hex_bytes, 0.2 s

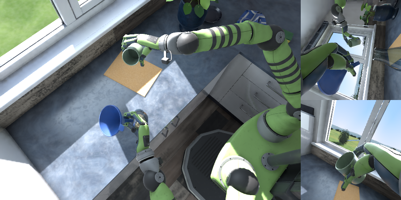R -65 763 508, -51 86 1, -75 -45 48, 81, tips 15 -10 144, 23 85 144, 6 88 144. L -97 817 236, -71 40 57, -32 54 -78, 10, tips 14 -30 147, 23 -54 144, 7 -55 144. Camera 1138, 1 93 37, 100 -1 0

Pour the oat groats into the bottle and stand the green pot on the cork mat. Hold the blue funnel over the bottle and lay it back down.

74E7CD8B27D78A68BE6FF8008008008008008008008008007C18A38167EE912684FFF800800800800800800800800800
